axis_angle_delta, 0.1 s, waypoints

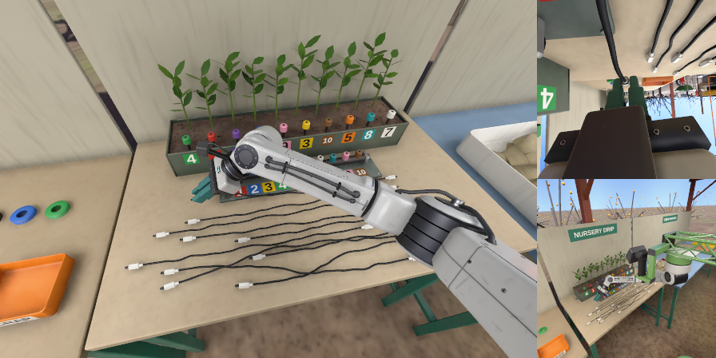R 890 283 62, 4 75 -66, -99 -4 -10, 11. Base. Head -12 50. Camera 518 179 536, 63 -13 -77, -21 -98 0

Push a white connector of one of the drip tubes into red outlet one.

position: -1.0 -1.1 4.3; rotation: -0.59 -0.54 0.60 17.9; gripper: 0.0
base: 0.0 0.0 0.0
head: 0.2 -0.1
